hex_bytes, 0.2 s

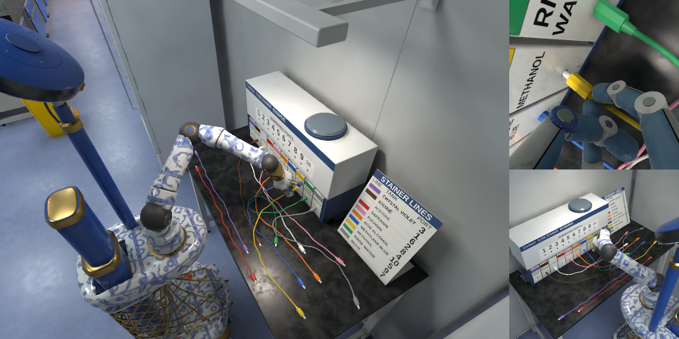R 134 995 863, 41 89 21, -79 46 -41, 14, tips 0 28 101, 8 2 145, -9 3 145. Base. Camera 1892, -2 70 71, 100 3 0

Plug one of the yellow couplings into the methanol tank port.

8057BA817800800800FFF800800800800800800800800800800800800
